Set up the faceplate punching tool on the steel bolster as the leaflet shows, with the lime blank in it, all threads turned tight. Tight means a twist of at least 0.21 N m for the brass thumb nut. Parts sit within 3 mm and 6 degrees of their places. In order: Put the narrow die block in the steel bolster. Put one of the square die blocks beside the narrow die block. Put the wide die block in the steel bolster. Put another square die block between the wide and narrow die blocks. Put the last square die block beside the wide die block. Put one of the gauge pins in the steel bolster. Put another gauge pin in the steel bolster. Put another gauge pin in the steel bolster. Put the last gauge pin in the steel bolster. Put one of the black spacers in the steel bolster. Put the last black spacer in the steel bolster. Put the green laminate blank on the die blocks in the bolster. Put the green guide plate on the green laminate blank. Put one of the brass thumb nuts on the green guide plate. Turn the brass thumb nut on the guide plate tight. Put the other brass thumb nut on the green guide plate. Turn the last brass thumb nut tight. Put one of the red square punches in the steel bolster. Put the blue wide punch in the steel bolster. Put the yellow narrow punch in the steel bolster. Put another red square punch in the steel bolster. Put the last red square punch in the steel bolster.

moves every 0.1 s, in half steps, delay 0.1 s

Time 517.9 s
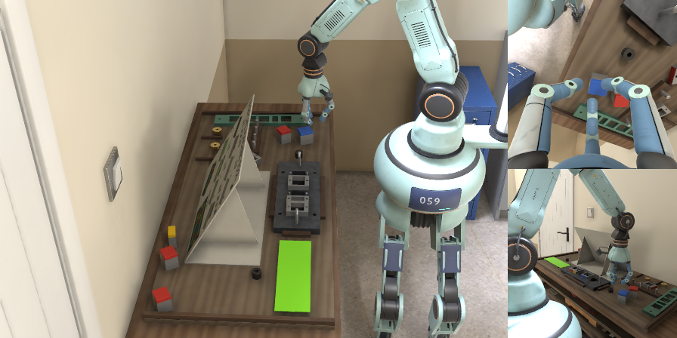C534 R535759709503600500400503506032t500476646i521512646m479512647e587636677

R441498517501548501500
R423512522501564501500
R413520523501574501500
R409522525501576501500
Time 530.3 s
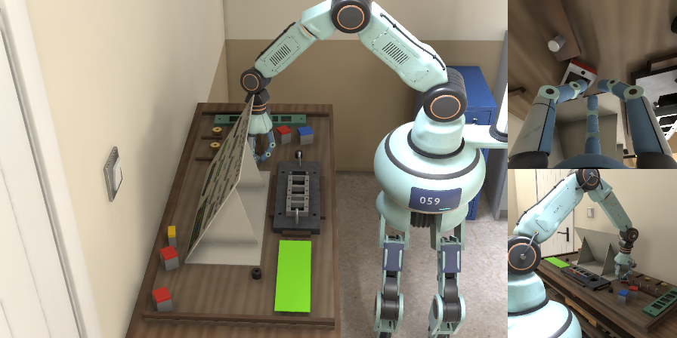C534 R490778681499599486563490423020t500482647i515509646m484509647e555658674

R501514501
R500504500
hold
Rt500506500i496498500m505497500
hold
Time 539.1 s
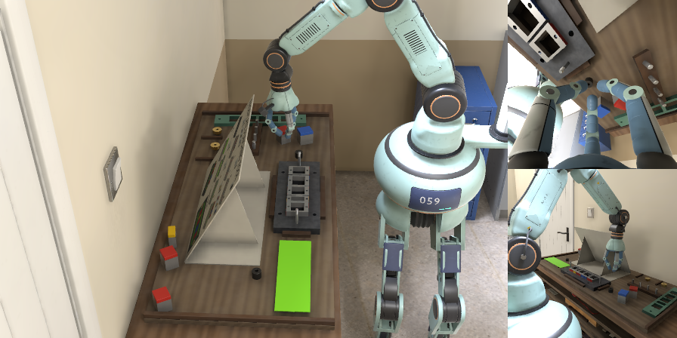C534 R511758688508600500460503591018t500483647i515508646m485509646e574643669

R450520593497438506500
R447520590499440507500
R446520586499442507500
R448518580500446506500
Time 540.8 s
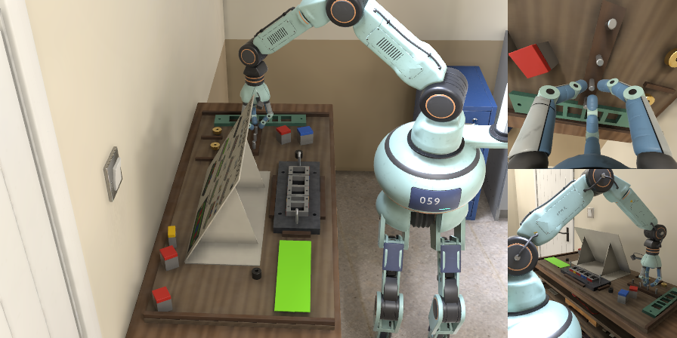C534 R490773723500600500406500533019t500482647i515509647m485509646e554661691

hold
hold
Rt500505500i495497500m504498500
hold
Rt500506500i495497500m504498500
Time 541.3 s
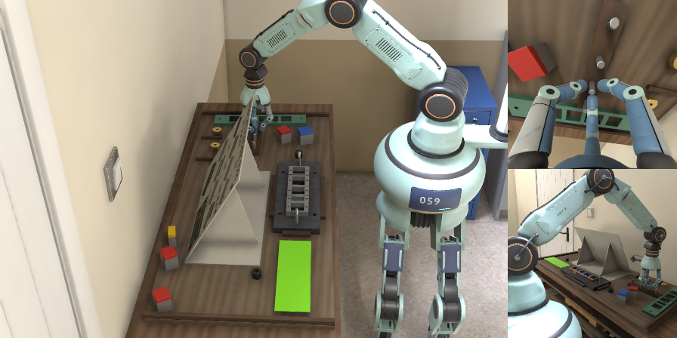C534 R490775723500600500406500533018t500483647i515508647m486508646e554662692

Rt500506500i495497500m504497500
Rt500505500i495497500m504497500
Rt500501499i498499499m501499499
Rt500504497i494497496m505497496
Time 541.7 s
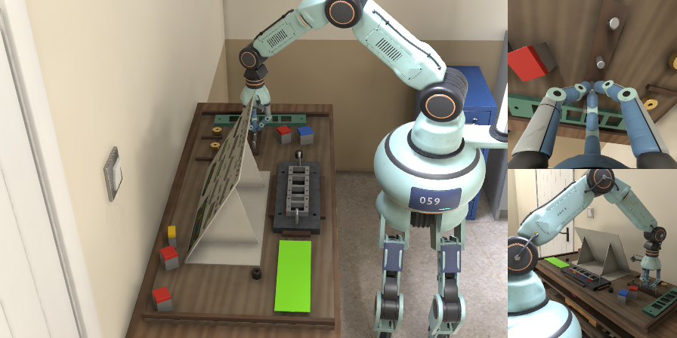C534 R490775723500600500406500533007t500489648i510506648m489506647e554662692

Rt500508495i490495493m509495494
Rt500509495i488494492m511494493
Ri489494493m511494494
Ri490494494
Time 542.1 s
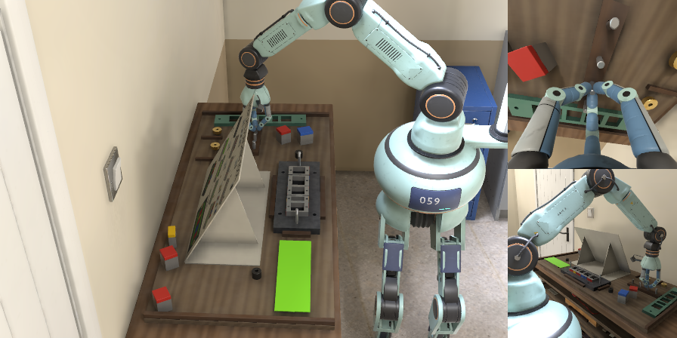C534 R490775723500600500406500533005t500490646i509505646m490506646e554662692

hold
hold
R500486500
R501474499500498500500
R504468490500494500500
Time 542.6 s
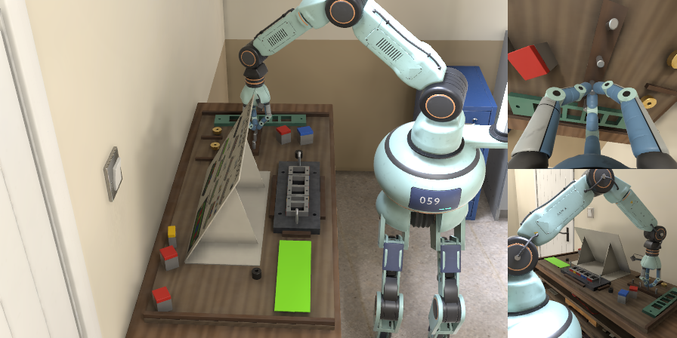C534 R490773723500600500406500533005t500490646i509505646m490506646e554662691

R510468477500486500500
R522478450500468500500
R532488426500454500500
R539494413501446499500
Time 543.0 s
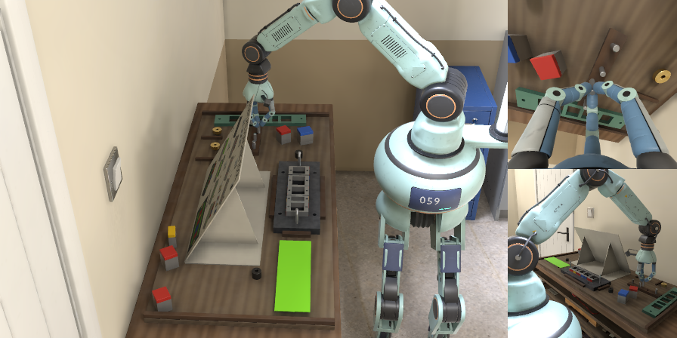C534 R493767715500600500401500516005t500490646i509505646m490506646e558656687

R540496409501442499500
R539496408500442500500
R537496409499442499500
R536496408499440499500
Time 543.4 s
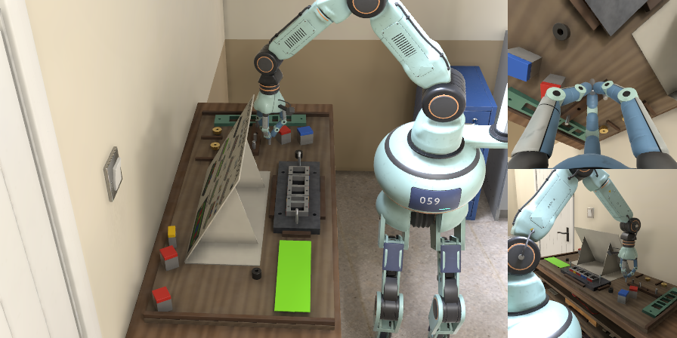C534 R502766695499600501404500473005t500490646i509505646m490506646e565649676

R533496405499440499500
R527496411499444499500
R521498416499446499500
R513500430500454500500
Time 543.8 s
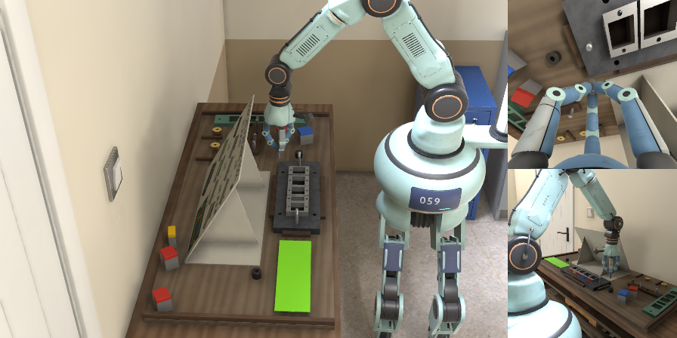C534 R508766675500600500425500434005t500490646i509505646m490506646e571645666

R508504444500464500500
R504510463499476499500
R502514480499486499500
R500512492
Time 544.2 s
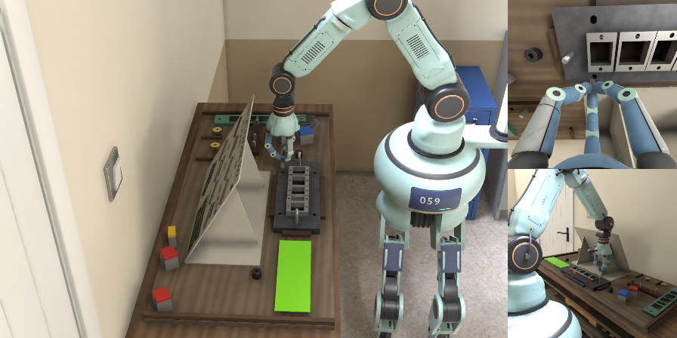C534 R510767664500600500443500418005t500490646i509505646m490506646e573644660

hold
hold
hold
R501502501499500501500
R503506503497500503500
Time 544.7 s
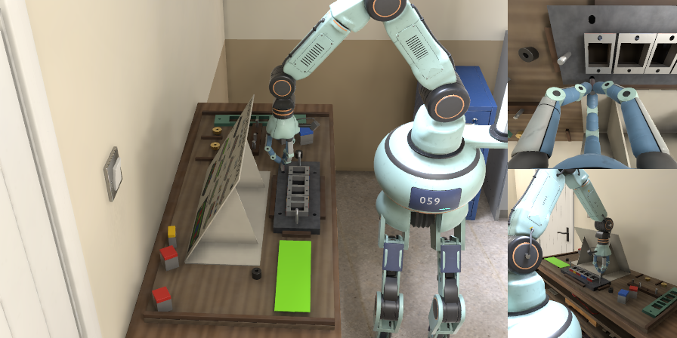C534 R510768664500600500444500417005t500490646i509505646m490506646e572645660

R503510503
R501512501
R500514500
R500512500
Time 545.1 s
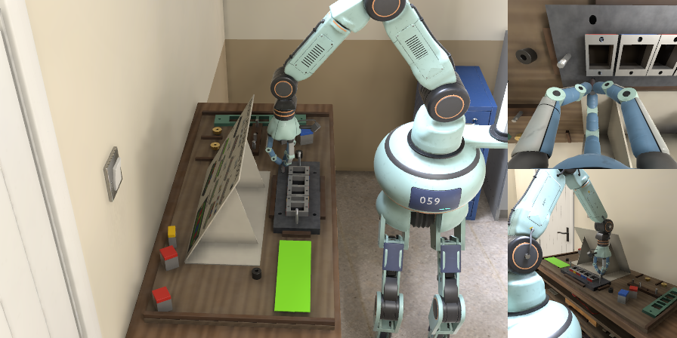C534 R510770664499600499444498417005t500490646i509505646m490506646e571645660

R500512500
R500510500
R500506500
hold
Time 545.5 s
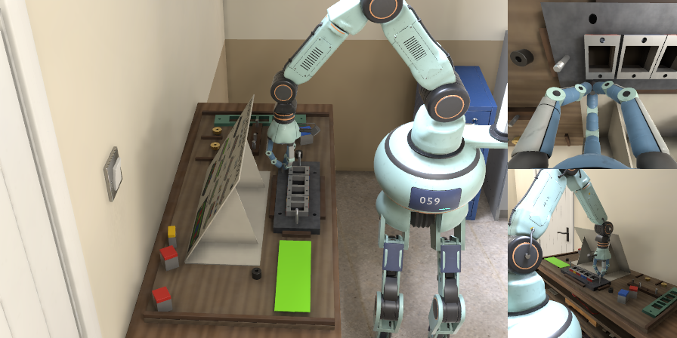C534 R510773664499600499444498417005t500490646i509505646m490506646e570646660

hold
Rt500506498i492496496m509496496
Rt500502499i497499499m503499499
Rt500499500i501500500m499500500
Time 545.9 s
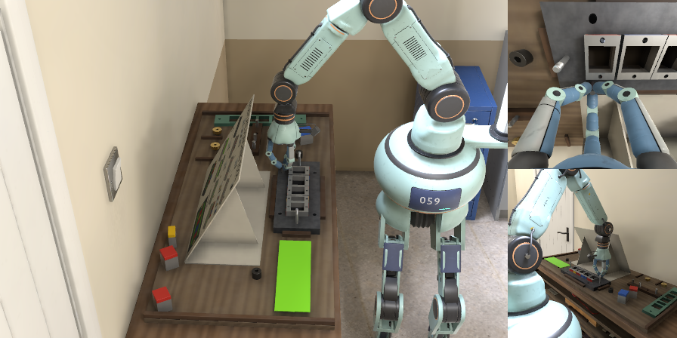C534 R510773664499600499444498417005t500490646i509505646m490506646e570646660

Rt500497500i503501500m497501500
Rt500496499i503502499m497502499
Rt500497500
Rt500497500i503502500m499501500
hold
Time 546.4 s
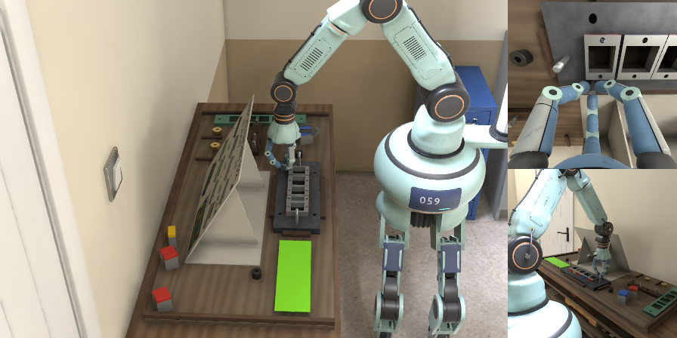C534 R510773664499600499444498417012t500487646i511506646m487507646e570646660

hold
Rt500499500
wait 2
R500480500
R497460506500504500500
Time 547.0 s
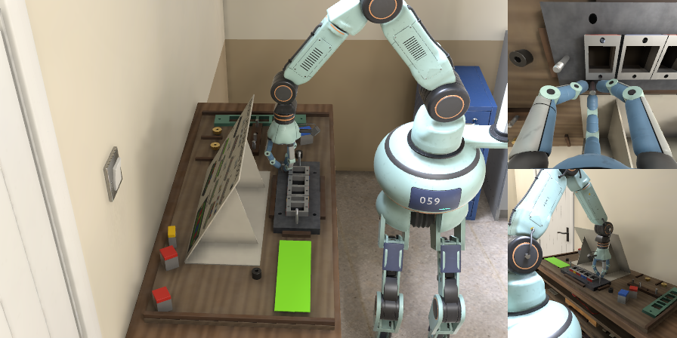C534 R510773664499600499444499417016t500484646i514508646m486508646e570646660

R487454529500518500500
R475460553500534500500t500498500i502501500m498501500
R465478579500550497500
R459498595500560497500
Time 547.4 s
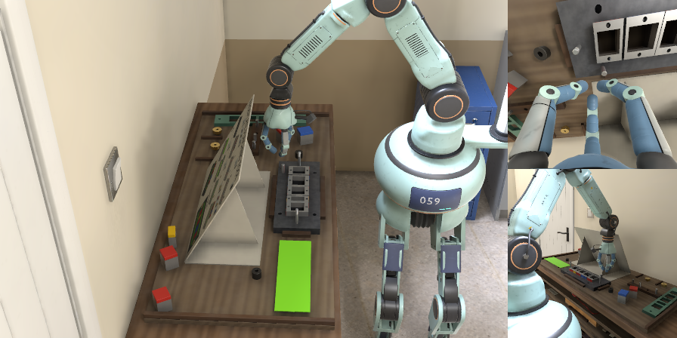C534 R507763672499600499429498429018t500483646i515508646m486508646e573644663

R455508600501562499500
R455508600500562500500
R456508598501562501500
R460508594503560500500
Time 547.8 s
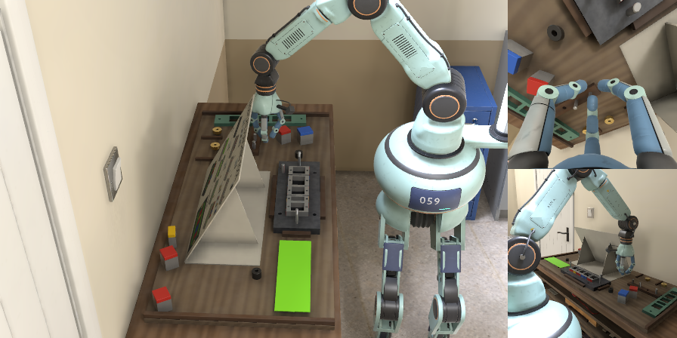C534 R497765694500600499405499469020t500482646i516509646m484509646e565649674

R466510578503550500500
R473512562500540500500
R482516540500526500500
R490518523501514501500
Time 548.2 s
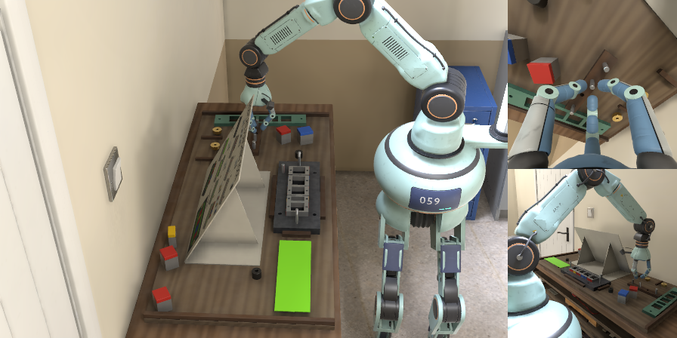C534 R490767710500600499400500504020t500482646i516509646m484509646e558656683

R495512509
hold
R501500499500500500500
hold
R500502500
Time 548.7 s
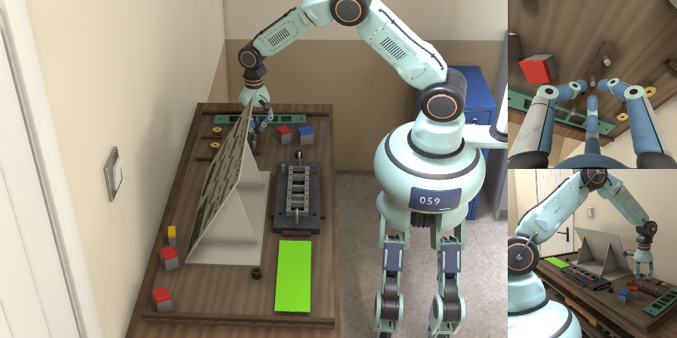C534 R489769712500600500400500508020t500482646i516509646m484509646e556658685

R499512499
R497522497
R499526499
R500524500
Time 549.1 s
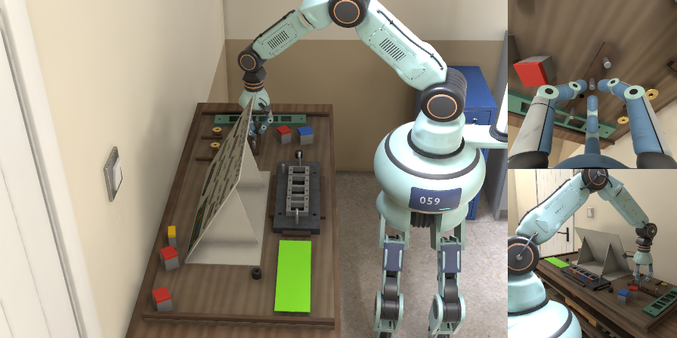C534 R489772711500600500400500508020t500482646i516509646m484509646e555659685

hold
hold
R499500501t500504500i496498500m503498500
hold
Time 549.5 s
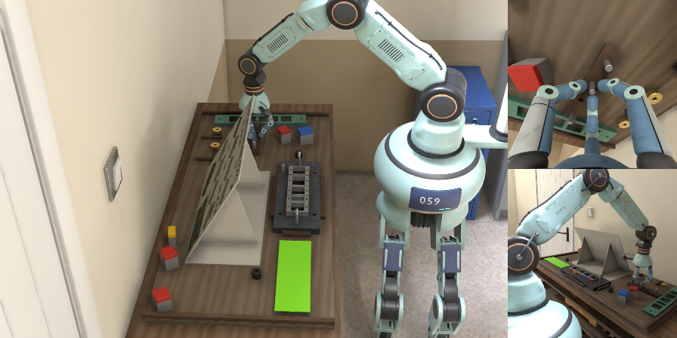C534 R489775711500600500400500508020t500482646i516509646m484509646e554660685

R500500500t500504500i496498500
Rt500504500i496497500m503498500
Rt500504500i496498500m503498500
Rt500504500i496497500m503498500
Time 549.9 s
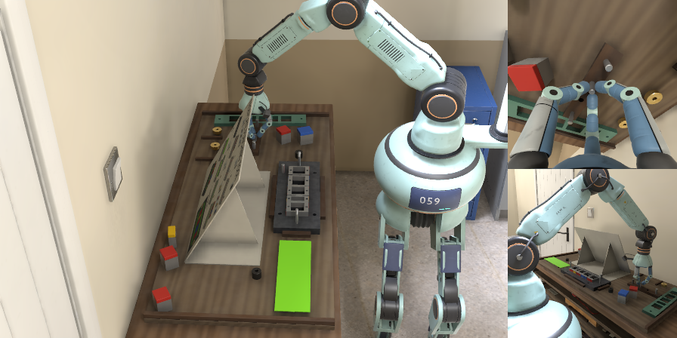C534 R489775711500600500400500508011t500487646i512507647m487507646e554660685

Rt500504500i495497500m504498500
Rt500502499i497498498m503499499
Rt500505497i493496495m507496496
Ri492496494m508495495
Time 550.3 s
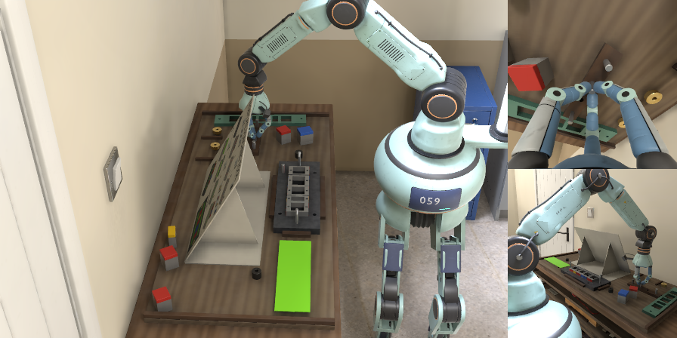C534 R489774711500600500400500508007t500489647i509505647m489506647e554660685

Rm507496496
Ri493496496
Rt500505497
Rm507496496
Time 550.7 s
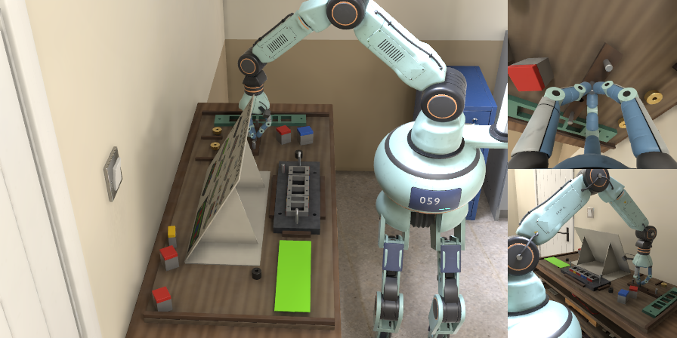C534 R489775711500600500400500508006t500489646i509505646m490506646e554660685

hold
R500498500t500506497i492496496
R500486500
R501474499m508495495
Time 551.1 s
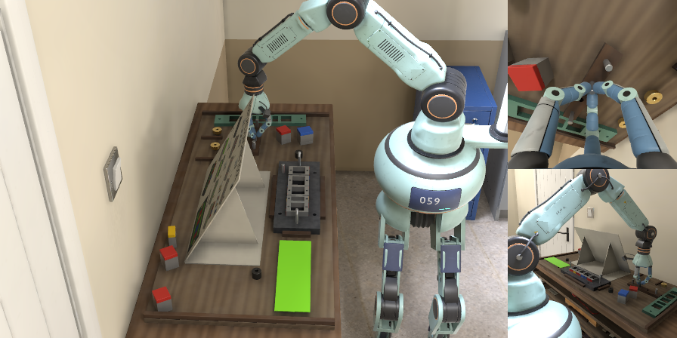C534 R489774711500600500400500508005t500489646i509505646m490506646e554660685

R507464490500498500500
R516462474500492500500i491496495
R530464449500484500500t500507497
R545470427501478499500
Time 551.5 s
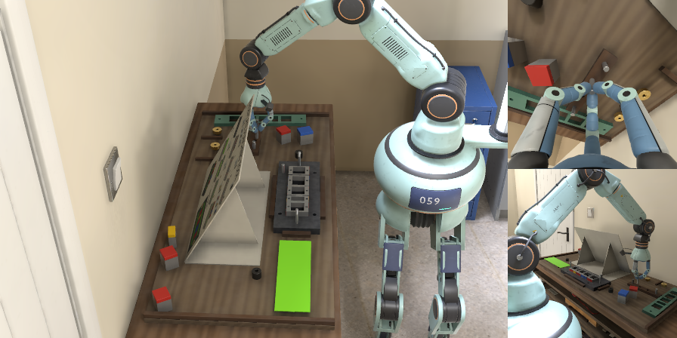C534 R491767707500600500400500503005t500489646i509505646m490506646e558656683

R550474416501476499500i490495495m509494495
R547476413499474499500t500507496i490495494
R540478409499472499500
R534482404499472499500m510494494
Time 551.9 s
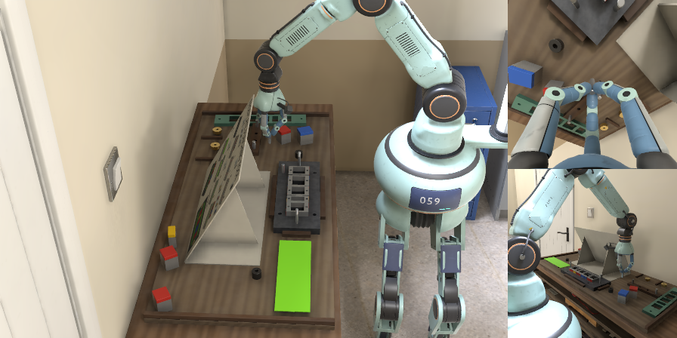C534 R502761689500600500401500485005t500490646i508505646m490506646e568647673

R527486400499470499500
R520488399499468499500
R513492398499468499500
R506496396499468499500
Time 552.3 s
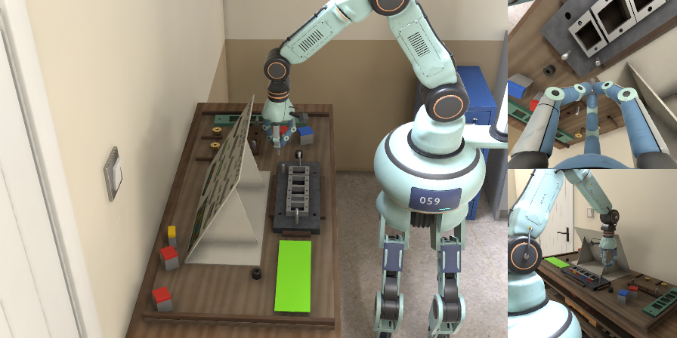C534 R507758667500600500407500462005t500490646i508505646m490506646e575643663

R500498397500468500500
R499498398500468500500
R497500397497468500500
R497500397497468500500
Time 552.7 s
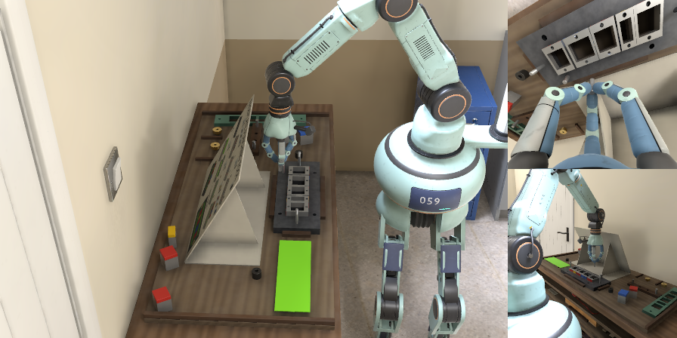C534 R507757645500600501419501441005t500490646i508505646m490506646e577643654

R497502400499468499500
R497504402499470499500
R497510418499474501500
R499520434499480501500
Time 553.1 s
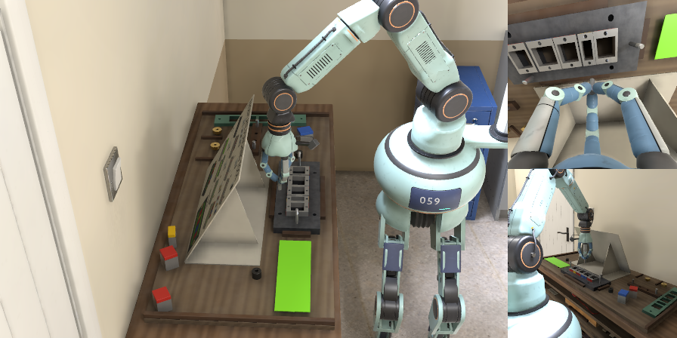C534 R506758623500600501435501424005t500490646i508505646m490506646e575647646

R499530453497486500500
R499538469499490499500
R498536485500494500500
R500530494
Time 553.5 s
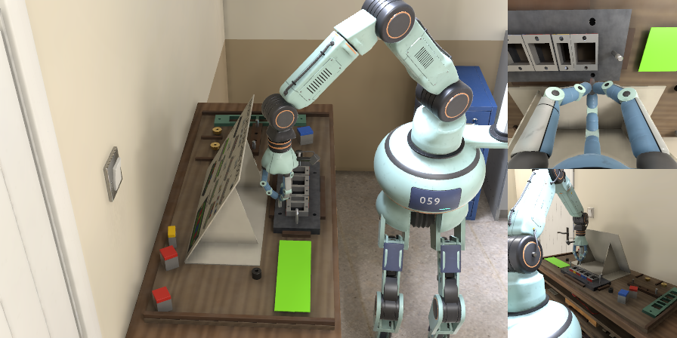C534 R506765614501600500443501418005t500490646i508505646m490506646e572651640

R501516499
hold
hold
hold
R502502504500500503500
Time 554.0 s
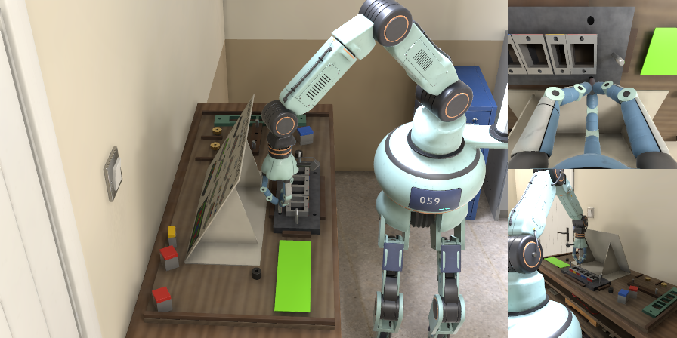C534 R506768614500600500444500417005t500490646i508505646m490506646e570653639

R503506506499500504500i491495495
R503510503499500504500
R500512500
R499512499
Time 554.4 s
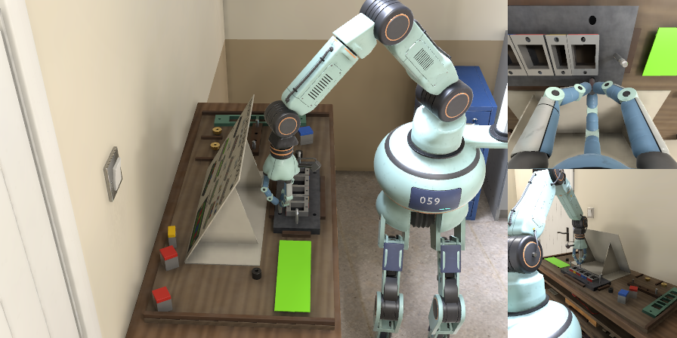C534 R506769614498600500443499418005t500490646i508505646m490506646e571652639

R500512500
R500512500
R500512500
hold
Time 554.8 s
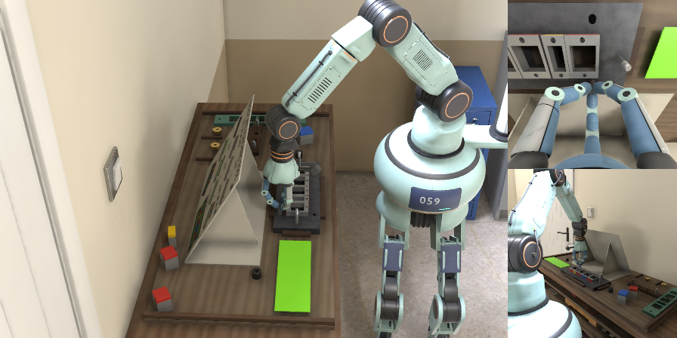C534 R506772614498600500444499417005t500490646i508505646m490506646e570653638

hold
hold
Rt500504498i495497497m505497497
Rt500501500i499500500m501500500
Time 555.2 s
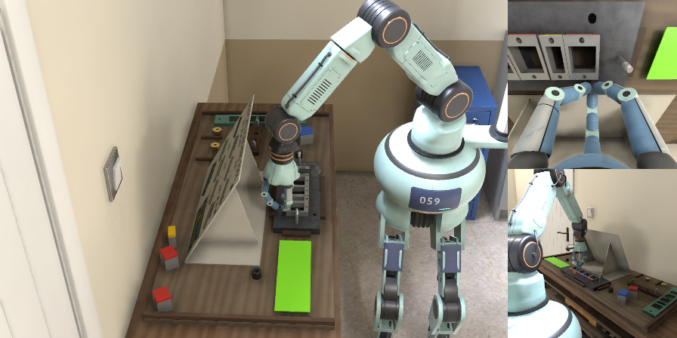C534 R506773614498600500444499417005t500490646i508505646m490506646e570654638

Rt500498500i502501500m498501500
Rt500496500i503502500m497502500
hold
Rt500498500
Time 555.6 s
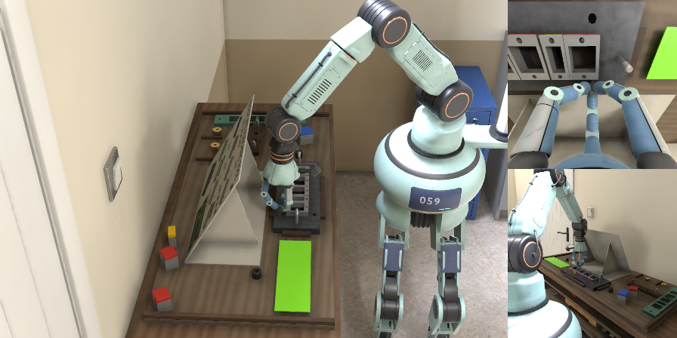C534 R506773614498600500444498417008t500488646i510505646m488507646e570654638

Rt500499500i503502500
Rt500499500
hold
Rt500499501
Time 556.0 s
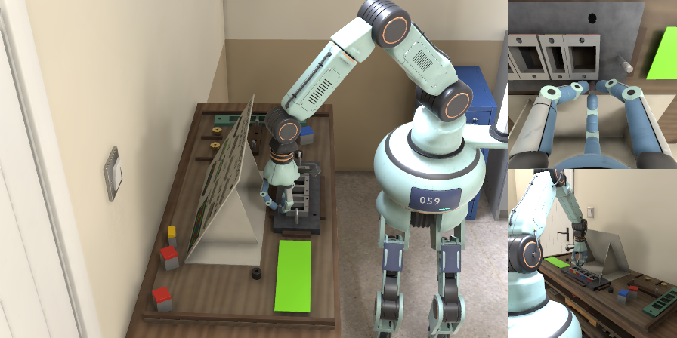C534 R506773614498600500444498417015t500485646i514508646m486508646e570654638

Rt500499501m499500501
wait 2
R500482500
R500462506500502500500
R501452525500512500500
R502456551500522500500t500498500i502501501m499501500
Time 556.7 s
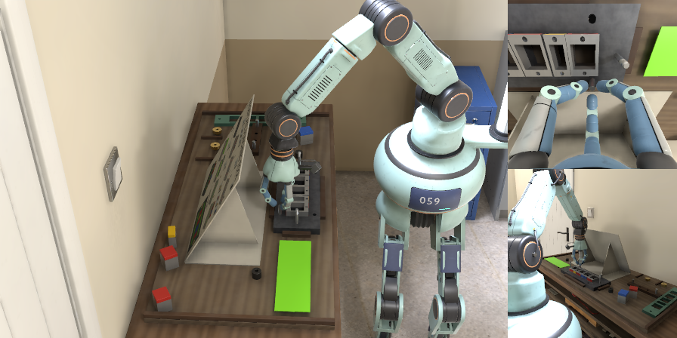C534 R506769615498600500443498418017t500484647i514508646m485508647e571652639

R500474579500534497500
R503492598500542497500
R503504603499546499500
R503504603500546500500
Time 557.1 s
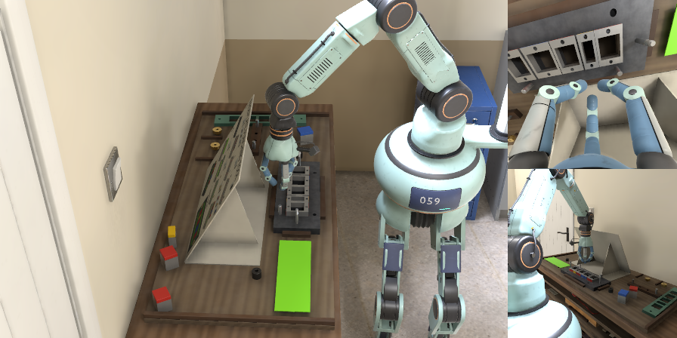C534 R507763627498600500428499430019t500482647i515509647m485509647e574647647

R503506603501546499500
R501504605501546499500
R500504603500546500500
R500506603500546500500
